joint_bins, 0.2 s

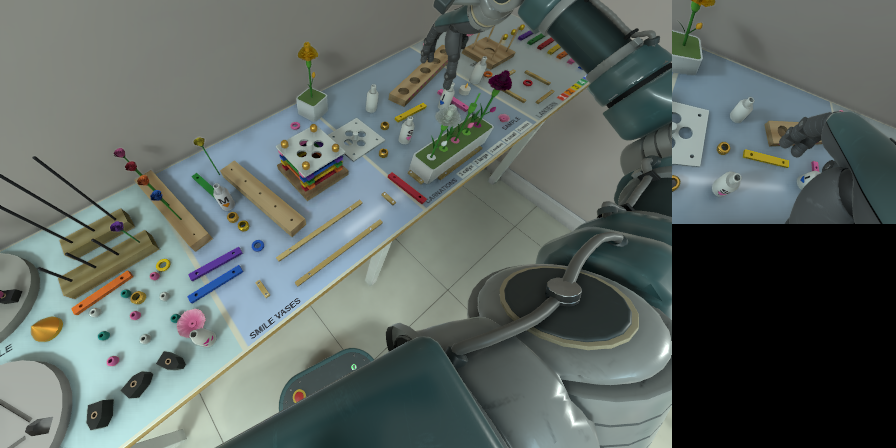R joints 55 79 -41 89 72 -68 18, 550 -491 259, 0 0 -100, 98 -19 0, 84, tips 15 -3 125, 24 97 125, 7 96 125, -10 40 66, -22 39 59. Torso joints 714. Base. Head -26 60. Camera 112 -35 618, 45 -21 -87, -43 -90 0

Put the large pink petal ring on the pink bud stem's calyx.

125 124 128 147 130 129 125 226 128 128 128 128 128 128 128 128 128 128 128 128 128 128 128 128 128 128 128 128 128
